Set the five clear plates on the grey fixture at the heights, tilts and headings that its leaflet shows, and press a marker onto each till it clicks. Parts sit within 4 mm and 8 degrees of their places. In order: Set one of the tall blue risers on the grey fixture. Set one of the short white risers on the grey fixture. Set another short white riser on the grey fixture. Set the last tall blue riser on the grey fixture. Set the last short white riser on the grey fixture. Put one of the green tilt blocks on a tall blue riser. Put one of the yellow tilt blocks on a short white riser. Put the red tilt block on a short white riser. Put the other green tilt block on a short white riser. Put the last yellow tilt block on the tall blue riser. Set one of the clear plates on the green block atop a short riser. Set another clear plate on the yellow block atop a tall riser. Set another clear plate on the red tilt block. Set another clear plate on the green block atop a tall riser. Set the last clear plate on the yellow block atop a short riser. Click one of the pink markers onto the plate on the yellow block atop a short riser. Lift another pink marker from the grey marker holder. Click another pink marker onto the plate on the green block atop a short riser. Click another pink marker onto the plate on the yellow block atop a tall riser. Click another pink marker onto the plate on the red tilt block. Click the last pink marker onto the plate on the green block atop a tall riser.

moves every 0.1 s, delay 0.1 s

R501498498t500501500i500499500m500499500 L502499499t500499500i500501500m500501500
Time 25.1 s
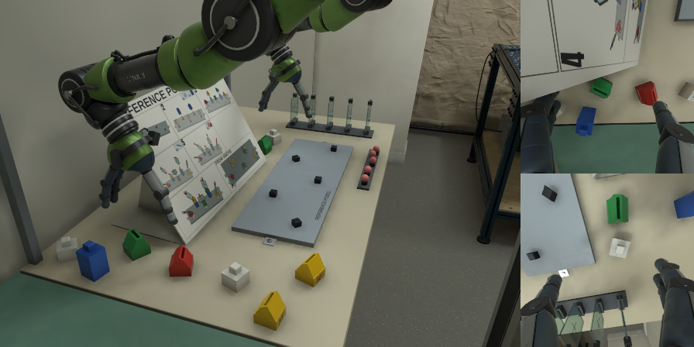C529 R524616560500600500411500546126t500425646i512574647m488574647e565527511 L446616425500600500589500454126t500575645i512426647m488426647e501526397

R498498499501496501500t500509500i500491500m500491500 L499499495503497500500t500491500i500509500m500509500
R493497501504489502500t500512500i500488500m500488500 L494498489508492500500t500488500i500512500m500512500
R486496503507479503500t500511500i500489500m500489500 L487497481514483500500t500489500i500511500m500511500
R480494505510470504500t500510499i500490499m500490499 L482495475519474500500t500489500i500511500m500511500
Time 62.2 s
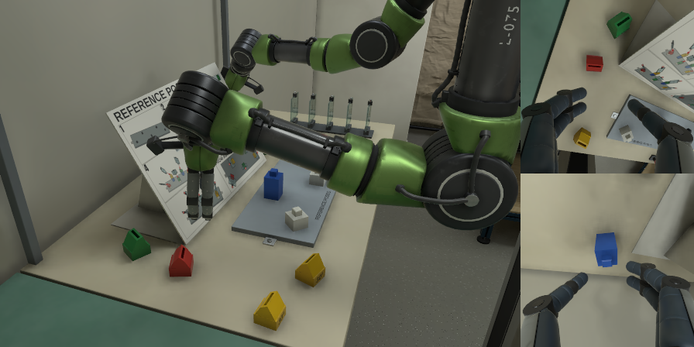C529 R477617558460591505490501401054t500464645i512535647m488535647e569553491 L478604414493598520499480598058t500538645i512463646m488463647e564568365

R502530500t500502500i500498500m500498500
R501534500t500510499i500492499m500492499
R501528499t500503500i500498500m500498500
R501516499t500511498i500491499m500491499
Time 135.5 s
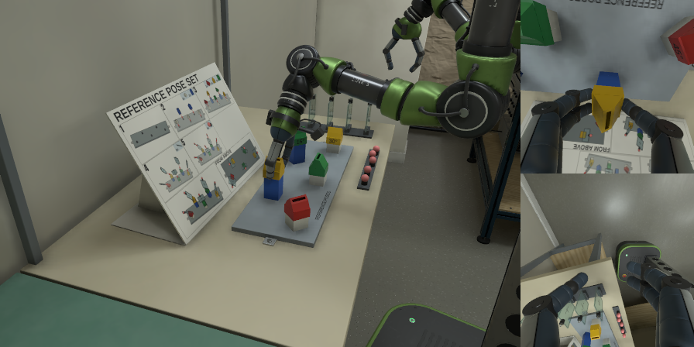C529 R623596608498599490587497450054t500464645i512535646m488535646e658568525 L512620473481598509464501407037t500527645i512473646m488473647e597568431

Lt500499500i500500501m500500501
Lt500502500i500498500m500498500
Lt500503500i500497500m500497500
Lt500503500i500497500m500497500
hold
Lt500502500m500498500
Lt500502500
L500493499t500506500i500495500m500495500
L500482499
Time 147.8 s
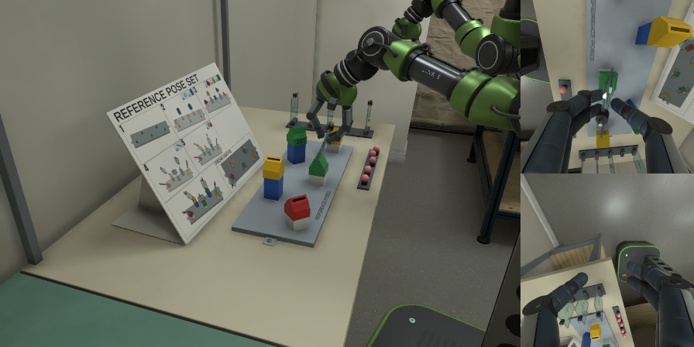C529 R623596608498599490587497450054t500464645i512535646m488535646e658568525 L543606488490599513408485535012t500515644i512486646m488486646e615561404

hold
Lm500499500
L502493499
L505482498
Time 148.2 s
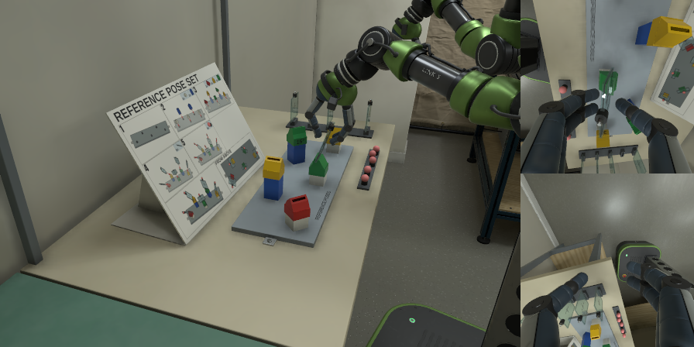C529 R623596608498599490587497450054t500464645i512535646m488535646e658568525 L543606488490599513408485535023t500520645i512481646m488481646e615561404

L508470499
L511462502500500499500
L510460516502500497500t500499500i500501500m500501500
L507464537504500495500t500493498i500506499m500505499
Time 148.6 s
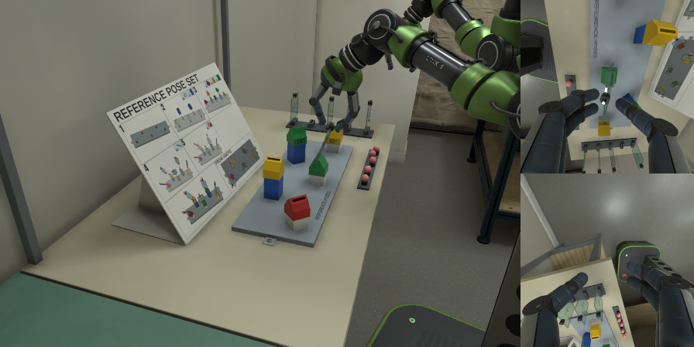C529 R623596608498599490587497450054t500464645i512535646m488535646e658568525 L546596488490599514408486535023t500520645i512480646m488481646e614561403

L502474558505500494500t500498500i500502500m500502500
L496485572505501495500t500492497i500507498m500507498
L492495579505501495500t500502502i500499501m500499501
L489501580505501496500
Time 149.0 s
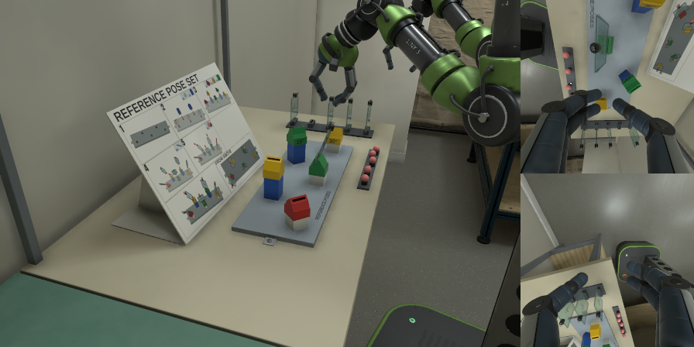C529 R623596608498599490587497450054t500464645i512535646m488535646e658568525 L547588507496598519407489535012t500515644i512485645m488485645e603566416

L488505580505501496500t500504502i500497501m500497501
L488508578504500496500
L487509578504500496500
L486511578505500497500
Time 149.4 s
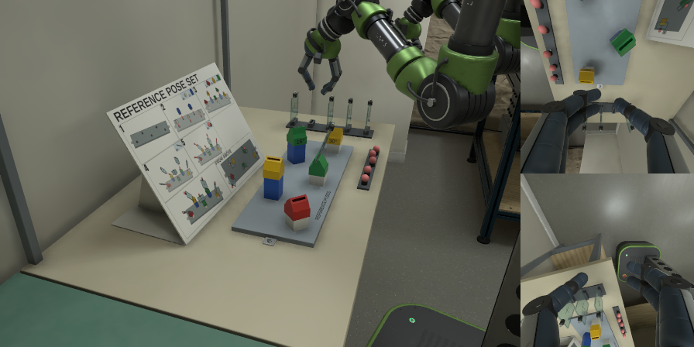C529 R623596608498599490587497450054t500464645i512535646m488535646e658568525 L543590538501597523407493535018t500518646i512483647m488483646e590567444

L486512577505501497500
L486514576505501497500
L486515575504501496500
L486517573504500496500
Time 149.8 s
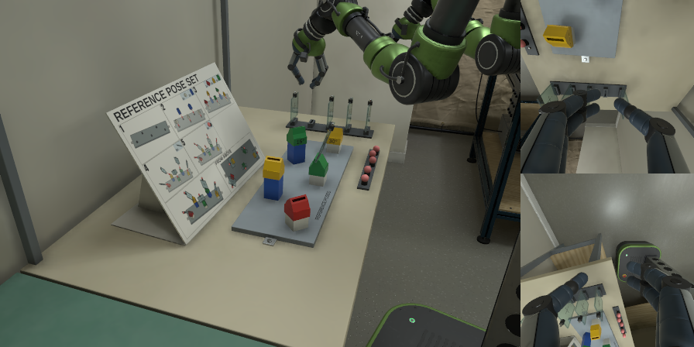C529 R623597608498599490587497450054t500464645i512535646m488535646e658568525 L539594562505596527407495536019t500518646i512483646m488483646e584564460

L487520568504500496500
L488524562504500496500
L491526550504500497500
L493524535503500497500
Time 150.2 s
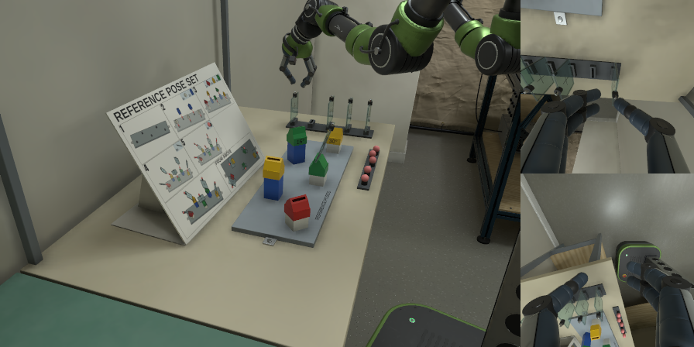C529 R623597608498599490587497450054t500464645i512535646m488535646e658568525 L535601585510595530407499536019t500518646i512483647m488483646e577554479

L496519520
L498511508
hold
hold
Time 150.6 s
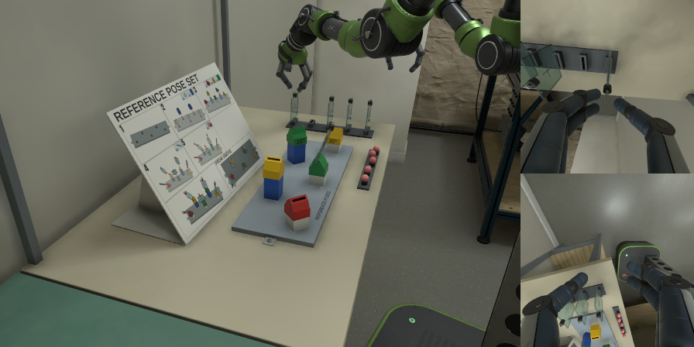C529 R623596608498599490587497450054t500464645i512535646m488535646e658568525 L534607593512594532407500536019t500518646i512483646m488483646e574548488

hold
hold
hold
L500513498
L500525498
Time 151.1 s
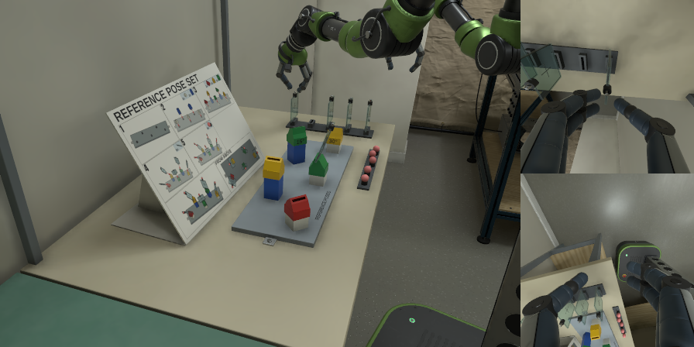C529 R623597608498599490587497450054t500464645i512535646m488535646e658568525 L534608593512594532407500536019t500518646i512483646m488483646e574548488

L501533498
L501532498
L501522498
hold
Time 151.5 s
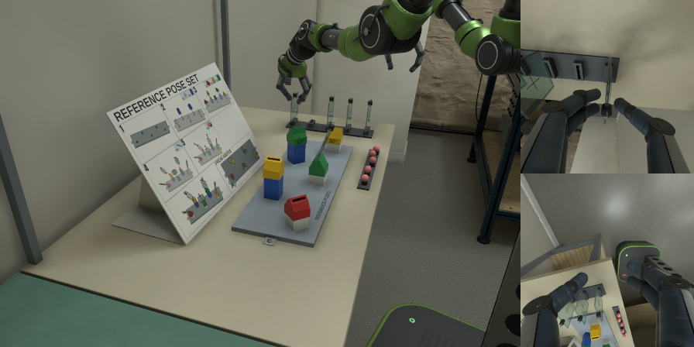C529 R623596608498599490587497450054t500464645i512535646m488535646e658568525 L534618593512594532407500536019t500518646i512483646m488483646e573547489

hold
L500500498t500496500i500504500m500504500
Lt500495500i500505500m500505500
Lt500495500
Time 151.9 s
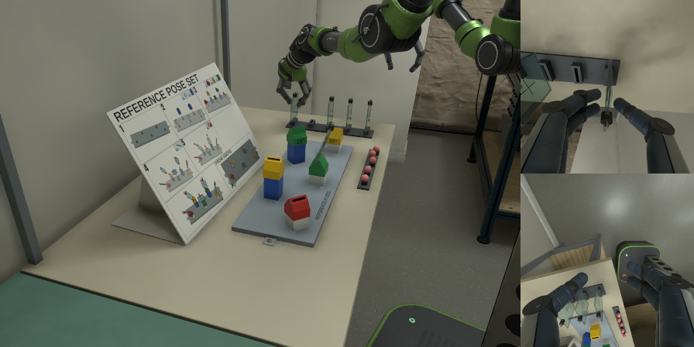C529 R623596608498599490587497450054t500464645i512535646m488535646e658568525 L534620593512594532407500536013t500516646i512485647m488485647e573546490

Lt500495500i500505500m500505500
Lt500495500i500505500m500505500
Lt500495500i500505500m500505500
Lt500495500i500505500m500505500
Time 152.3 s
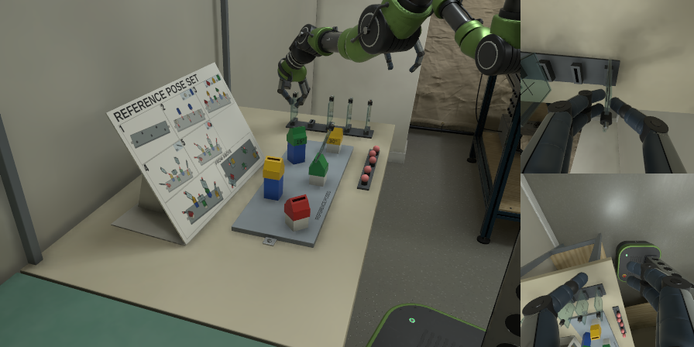C529 R623597608498599490587497450054t500464645i512535646m488535646e658568525 L534620593512594532407500536003t500510646i512490647m488490647e573546490

Lt500499500i500501500m500501500
Lt500488494i500509496m500509496
Lt500477486i500518491m500518491
Lt500470479i500524486m500524486
Lt500472481
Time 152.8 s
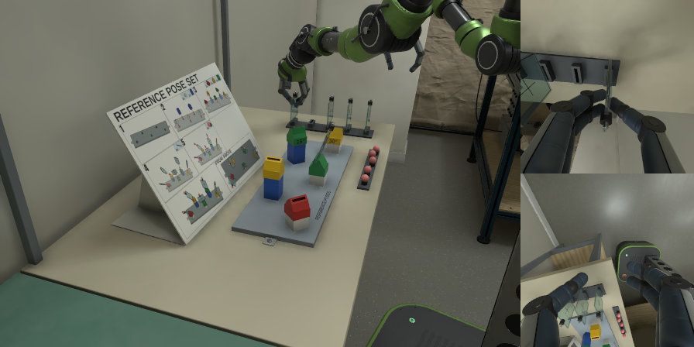C529 R623596608498599490587497450054t500464645i512535646m488535646e658568525 L534620593512594532407500536000t500508645i512491647m488491647e573546490

Lt500472482i500525487m500524487
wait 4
L499498499
hold
hold
hold
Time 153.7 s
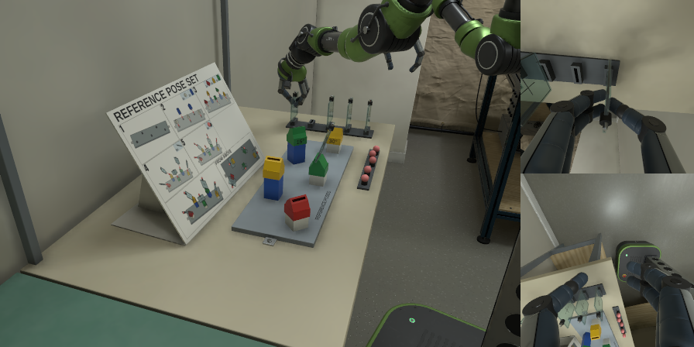C529 R623597608498599490587497450054t500464645i512535646m488535646e658568525 L534620593512594532407500536000t500507644i512492646m488492646e573546490

L500489498
L500480497
L498471490501496498500
L495468481502491495500
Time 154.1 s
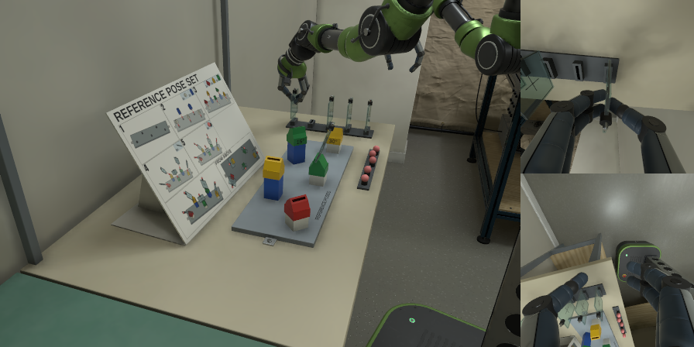C529 R623597608498599490587497450054t500464645i512535646m488535646e658568525 L533616592512594532407500536000t500507644i512492646m488492646e573547489

L490467465502485492500
L486467450503481490500
L483469438503479489500
L481472431503479488500
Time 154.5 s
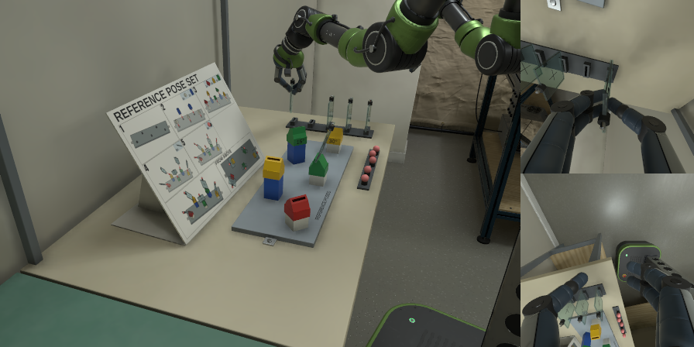C529 R623597608498599490587497450054t500464645i512535646m488535646e658568525 L530605581515592537402508519000t500507644i512492646m488492646e574553480

L480476428502479488500
L480478426502480489500
L481480425502480489500t500473484i500525486m500524487
L481481423502480489500
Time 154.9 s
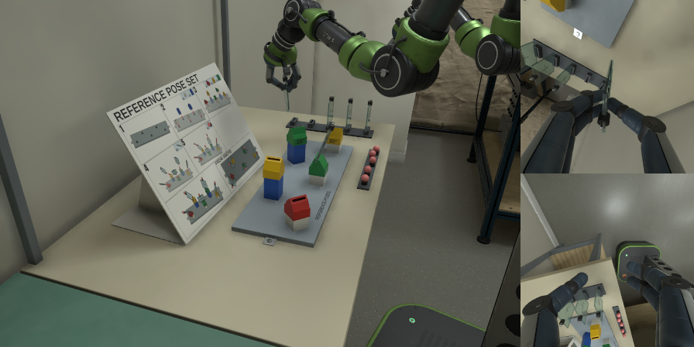C529 R623596608498599490587497450054t500464645i512535646m488535646e658568525 L522597558516588544402520496000t500507644i512492646m488492646e576561464

L481482422502480489500
L482483422501480490500
L483485421501479490500
L484487421501479490500
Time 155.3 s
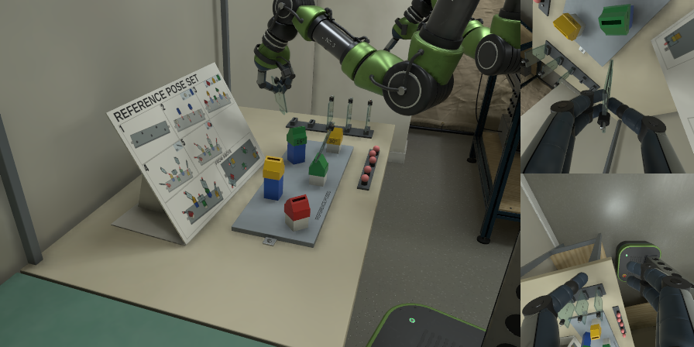C529 R623596608498599490587497450054t500464645i512535646m488535646e658568525 L516591532516585550409532474000t500507644i512492646m488492646e579565451

L486490420501479489500
L487492420501479489500
L489494420501479489500
L490496420500478489500
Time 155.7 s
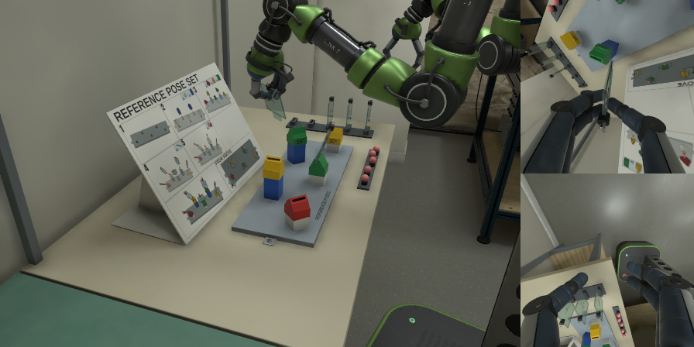C529 R623596608498599490587497450054t500464645i512535646m488535646e658568525 L510587506513583555423543454000t500507644i512492646m488492646e583567441

L491499420500477488500
L492502421500477488500
L494509425500476488500
L496515432499476488500
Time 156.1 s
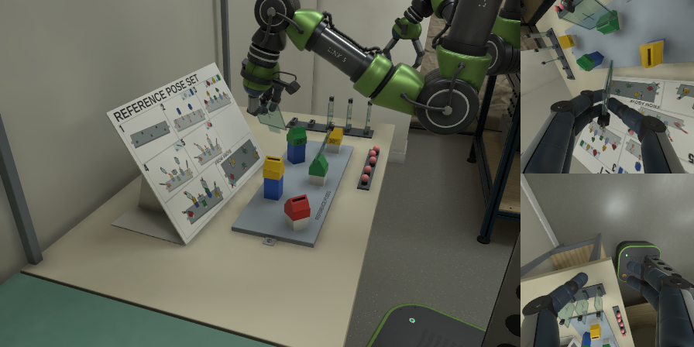C529 R623596608498599490587497450054t500464645i512535646m488535646e658568525 L507587480509581559444553436000t500507644i512492646m488492646e587568436

L498520449499478490500
L500521466499483492500
L501515482499489495500
hold
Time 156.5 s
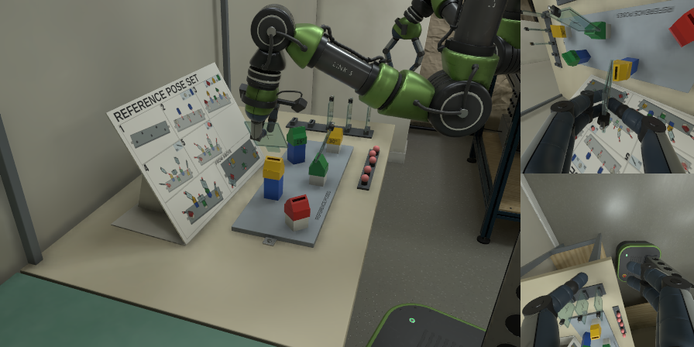C529 R623596608498599490587497450054t500464645i512535646m488535646e658568525 L506593464505580560466558426000t500507644i512492646m488492646e589568434

L501503497
hold
hold
Lt500474484i500526485m500525486
hold
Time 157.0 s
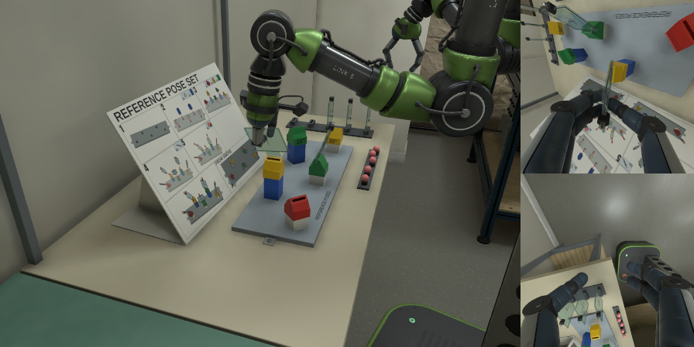C529 R623596608498599490587497450054t500464645i512535646m488535646e658568525 L506595463504580559470558424000t500507644i512492646m488492646e590568434

hold
L501500500
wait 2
L502501500501500500500
L503502501
L502503502
L502504502
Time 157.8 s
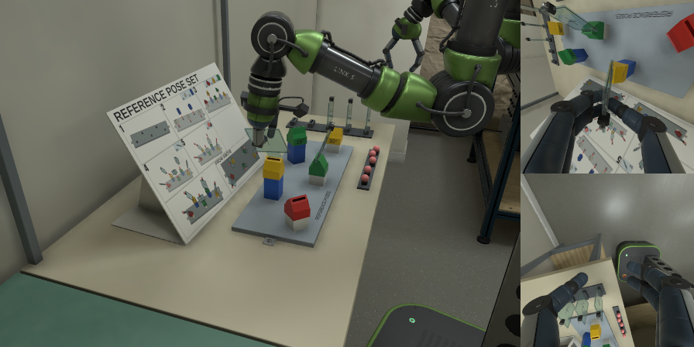C529 R623596608498599490587497450054t500464645i512535646m488535646e658568525 L506595463504580560470558425000t500507644i512492646m488492646e590568434

L500504503
L500504503
L499504502501499501500
L500503501502498503500
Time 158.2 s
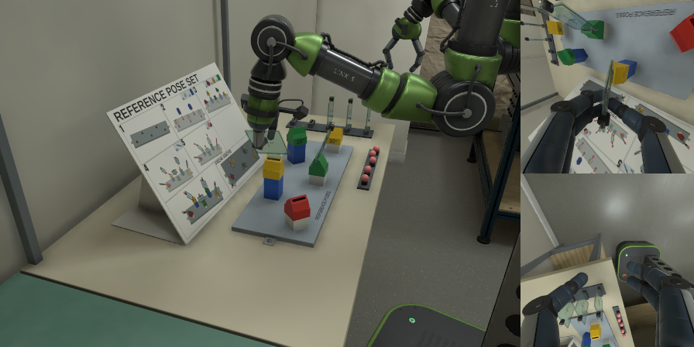C529 R623596608498599490587497450054t500464645i512535646m488535646e658568525 L506597464504580560470558425000t500507644i512492646m488492646e591568434

L505503500503495507500
L510502498504494511500
L512503499504494511500
L510504500503495508500
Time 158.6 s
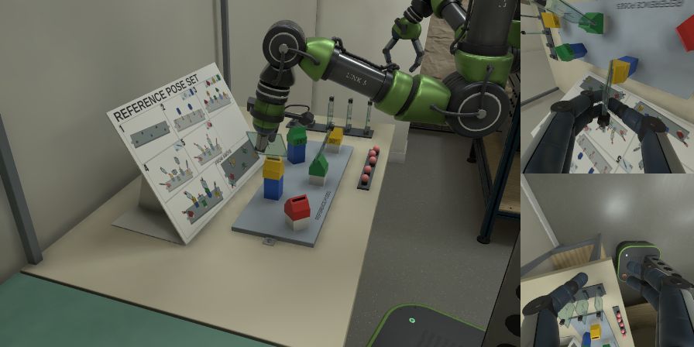C529 R623596608498599490587497450054t500464645i512535646m488535646e658568525 L507598464494578563469558425000t500507644i512492646m488492646e597568433

L507506502502497505500
L504508503
L502506502
hold
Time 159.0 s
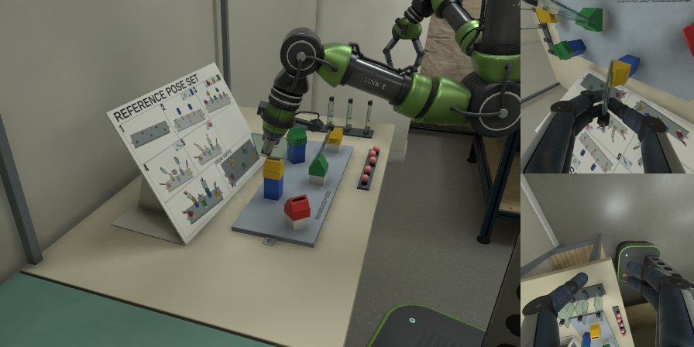C529 R623596608498599490587497450054t500464645i512535646m488535646e658568525 L509600465488576564468558425000t500507644i512492646m488492646e605568432

hold
hold
hold
hold
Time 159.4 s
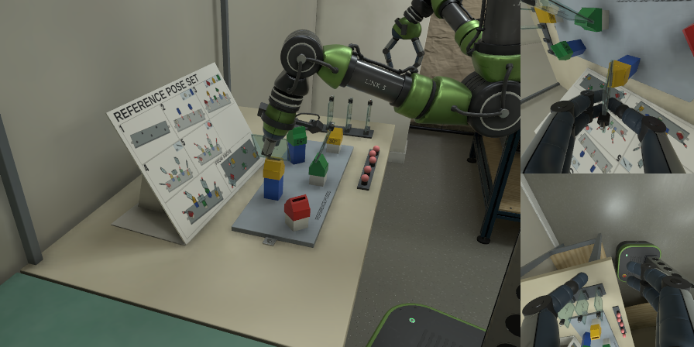C529 R623596608498599490587497450054t500464645i512535646m488535646e658568525 L509601465488576564468558425000t500507644i512492646m488492646e605567432

Lt500487494i500514494m500513494
Lt500501500i500501500m500501500
Lt500501500i500499500m500499500
Lt500502500i500497500m500497500
Lt500503499i500496499m500496499
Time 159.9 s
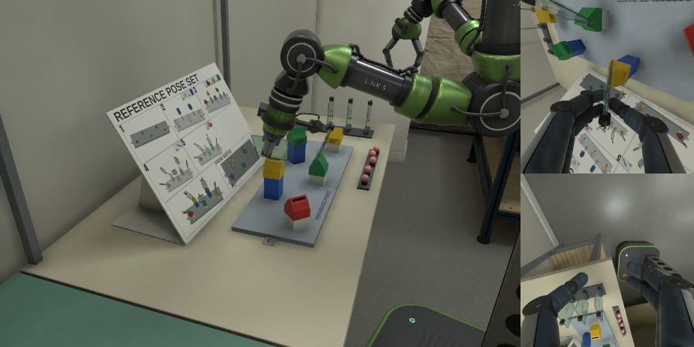C529 R623596608498599490587497450054t500464645i512535646m488535646e658568525 L509601465488576564468558425002t500510645i512491647m488491647e605567432

Lt500508500i500492500m500492500
Lt500510500i500491500m500491500
Lt500508501i500493500
Lm500497500
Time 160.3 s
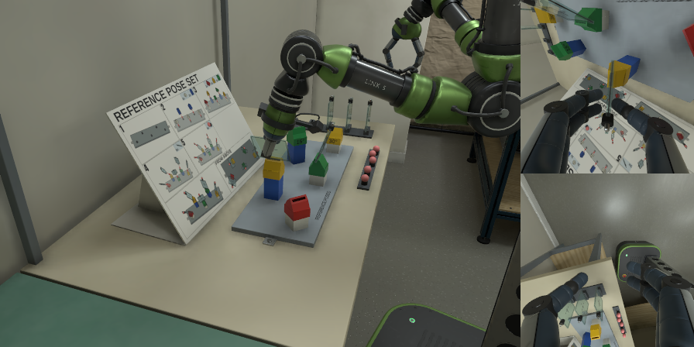C529 R623596608498599490587497450054t500464645i512535646m488535646e658568525 L509601465488576564468558425015t500516645i512484647m488484646e605567432

Li500499500m500499500
L500494496
L498485491
L495473487499501501500
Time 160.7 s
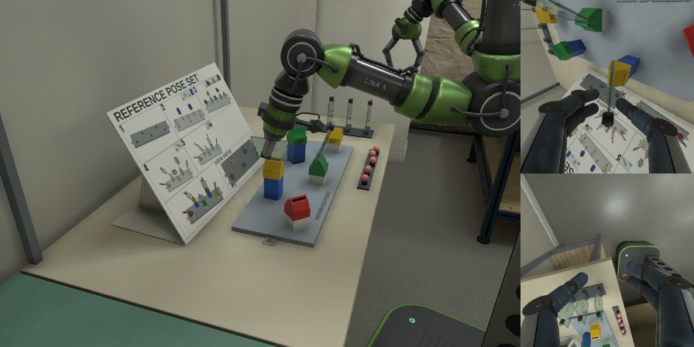C529 R623596608498599490587497450054t500464645i512535646m488535646e658568525 L509600465488576564468558425023t500520645i512481646m488481646e605567432

L493464485497503502500
L494459494494509504500t500498500i500501500m500501500
L498457512490517507500t500493498i500505499m500505499
L506464533487524509500t500498500i500502500m500502500
